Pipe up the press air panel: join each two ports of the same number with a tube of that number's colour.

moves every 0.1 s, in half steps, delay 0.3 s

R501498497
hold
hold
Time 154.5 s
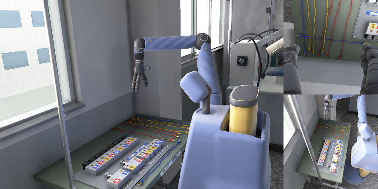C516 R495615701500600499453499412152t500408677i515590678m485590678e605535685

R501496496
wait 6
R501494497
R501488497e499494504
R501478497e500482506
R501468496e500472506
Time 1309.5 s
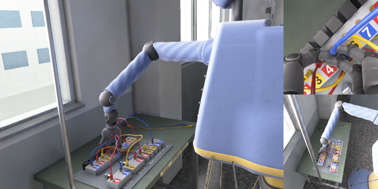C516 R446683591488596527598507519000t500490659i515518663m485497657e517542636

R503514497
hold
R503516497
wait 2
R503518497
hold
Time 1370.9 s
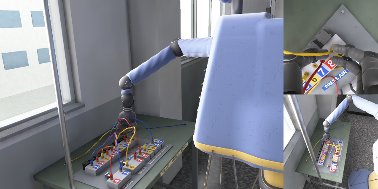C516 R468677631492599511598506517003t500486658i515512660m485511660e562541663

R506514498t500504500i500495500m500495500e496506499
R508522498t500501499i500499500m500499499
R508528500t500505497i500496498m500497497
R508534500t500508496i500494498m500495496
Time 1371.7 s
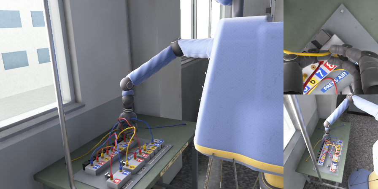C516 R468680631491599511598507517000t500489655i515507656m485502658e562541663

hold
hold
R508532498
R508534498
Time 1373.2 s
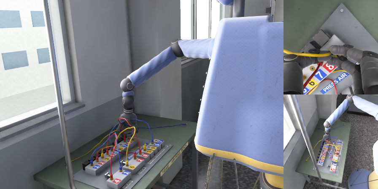C516 R469681632491599511598507517000t500490653i515508654m485501657e562542663

R505514496
R505494496
R503488497
R503488497
hold
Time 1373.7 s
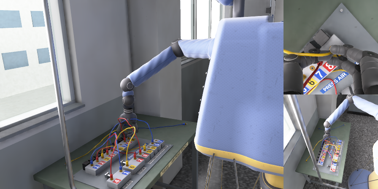C516 R469680632492599511598506517000t500490656i515508657m485502658e563542664

R503492495i500492497
Rt500508495m500496497
Ri500492497
Rm500496498
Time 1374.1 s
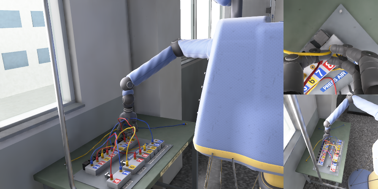C516 R469679632492599511598506517000t500490658i515508659m485502658e563541664

Rt500503497i500497498m500502499
Rt500495499i500506500m500511501
Rt500489500i500512500m500518501
Rt500488500i500513500
Rt500491501
Rt500497500
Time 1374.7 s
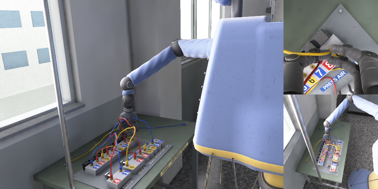C516 R469679632492599511598506517000t500487658i515510660m485508659e563541664

Ri500501500
hold
R501494497
R501492497
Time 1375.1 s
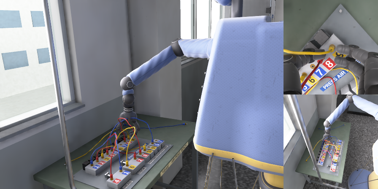C516 R469679632492599511598506517020t500478658i515521660m485520660e563541664

hold
hold
hold
hold
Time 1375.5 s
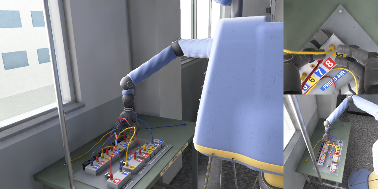C516 R469678632492599511598506517020t500478658i515521660m485520660e563541664

R503486495492500494500
R504472492483500486500
R505458490475500479500
R505446488469500476500
R495430497470502478500e474474489
R486422509478502482500
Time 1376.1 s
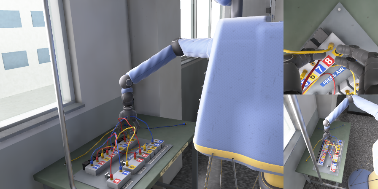C516 R470674631499600502599501517020t500478658i515521660m485520660e562539664

R480434510487502492500
R481460506495502497500
R489478504499502498500
hold
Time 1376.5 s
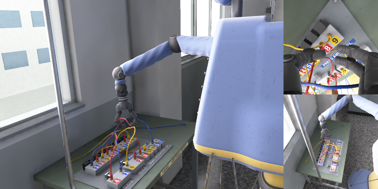C516 R469660631513598483598490517020t500478658i515521660m485520660e558532662

hold
hold
hold
R482496503500502500500
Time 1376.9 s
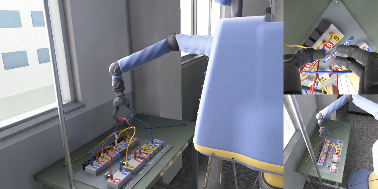C516 R467656632513597482598489516020t500478658i515521660m485520660e557531661

R459492509500506500500e459498481
R430490511500510500500e433480466
R407490512500514500500e417484455
R391492500500520500500e408510447
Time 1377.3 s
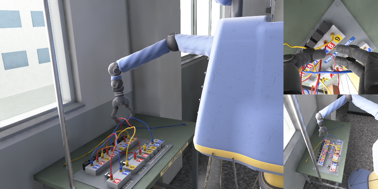C516 R462656633513597481598489514020t500478658i515521660m485520660e553531659

R383488486500526500500
R387496466500532500500
R390506448500536500500
R394510436498538501500
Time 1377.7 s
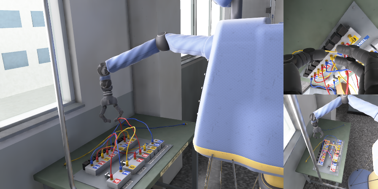C516 R439654633511597478599488499020t500478658i515521660m485520660e533530648

R400514428496540501500
R409520422496544501500
R414526413494546502500
R423530407492546502500
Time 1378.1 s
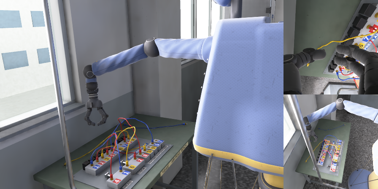C516 R415657621505596474595487471020t500478658i515521660m485520660e516539635

R429532405490546503500
R432534404491546505500
R433536406492546507500
R439542412490544507500
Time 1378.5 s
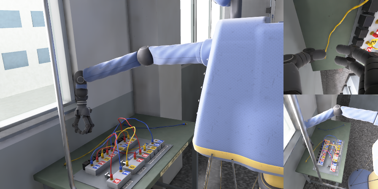C516 R396664601495595468579484441020t500478658i515521660m485520660e508551625

R447552422486540510500e500574479
R459564443483532514500e517580493
R472568458483524518500e528586502
R485558473486518517500
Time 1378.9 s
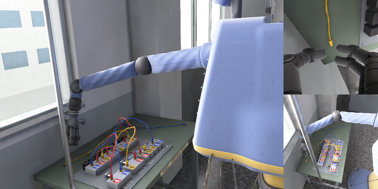C516 R382674582481591464557481420020t500478658i515521660m485520660e506565620

R491538486492512513500
R500520492494506508500
R501504496
hold
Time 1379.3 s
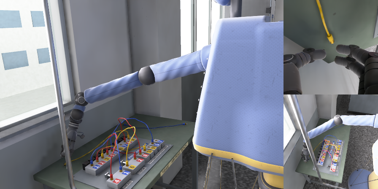C516 R376686575467585459548477415020t500478658i515521660m485520660e511579620

hold
hold
hold
R503498497
hold
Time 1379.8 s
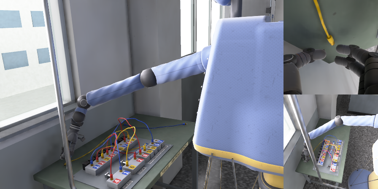C516 R376687575465584458547477415020t500478658i515521660m485520660e512581621

hold
hold
R503510497
R506524494500502500500
R506528494
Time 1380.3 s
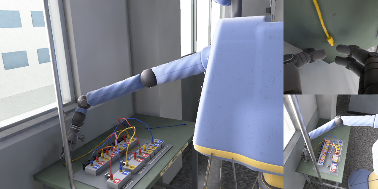C516 R377687575465584458547477415020t500478658i515521660m485520660e512581621

R503522495
R501518496
R501514496
hold
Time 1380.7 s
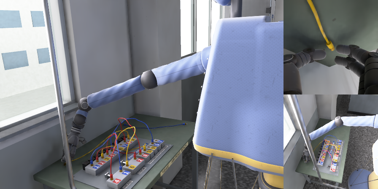C516 R377692575465584458546477414020t500478658i515521660m485520660e513584620

hold
Rt500504501i500496500m500496500
R503502497499500498500t500505501m500495500
Ri500496501
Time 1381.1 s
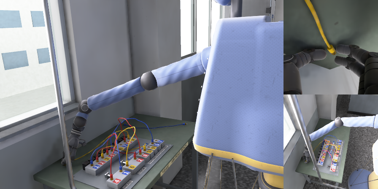C516 R377694574464584459547478414019t500478658i515521660m485520660e512585619

Rt500504500i500496500m500495500
Rt500503500i500496500m500495500
Rt500503500i500496500m500495500
Rt500503500i500496501m500495500
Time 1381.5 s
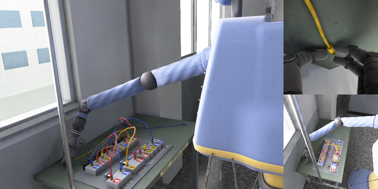C516 R377694574465584459546477414011t500483658i515518660m485516660e512585619

Rt500504500i500496501m500495500
Rt500504500i500496501
R503504501t500503498i500497499m500498499
Rt500511492i500490495m500492495
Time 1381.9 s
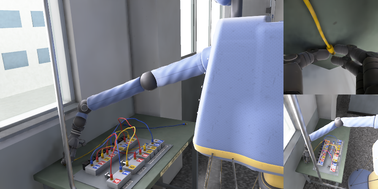C516 R377694574465584458546477415004t500486659i515516659m485510660e512585619

Rt500518485i500483490m500487490
Rt500519485i500481489m500486490
Rt500519486i500479489m500488493
Rt500518488
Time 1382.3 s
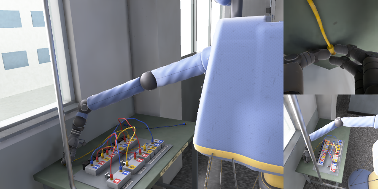C516 R377694574465584458546476415000t500489658i515516659m485504657e512585618

hold
Rt500519487i500478489
Rt500514490i500483492m500492495
Rt500505497i500494498m500497498
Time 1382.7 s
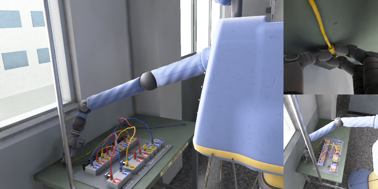C516 R377694574465584458546477415000t500491657i515516659m485500656e512585619

Rt500499500i500501500m500501500
Rt500498500i500502500m500502500
Rt500497499i500503500m500503499
Rt500496500i500504501m500504500
Rt500491500i500510501m500516502
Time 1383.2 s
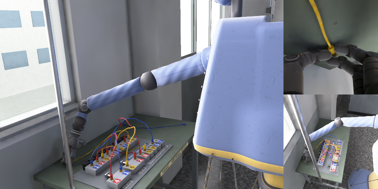C516 R377694574465584458546477415000t500489658i515517659m485501657e512585619

Rt500491501i500512502m500516503
Rt500492501i500512502m500513503
Rt500494502i500503501
Rt500495502i500496500
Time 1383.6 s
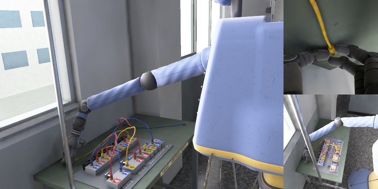C516 R377695574465584458546477415011t500483657i515523659m485511657e512585619

Rt500495503i500492500
Rt500495503i500492500
hold
hold
